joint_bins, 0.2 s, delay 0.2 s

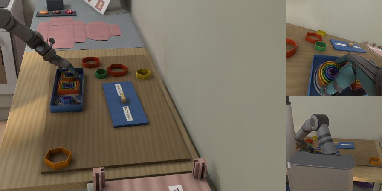R joints -32 30 19 104 -70 49 143, 469 295 898, 24 28 -93, 77 -63 1, 75, tips 14 -2 104, 17 87 105, 4 85 105. Torso joints 516. Base. Camera 523 -1226 1661, 16 85 -50, 98 -17 3

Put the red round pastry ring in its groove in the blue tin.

129 125 129 127 132 130 122 255 128 116 124 128 138 123 128 138 122 128 128 128 128
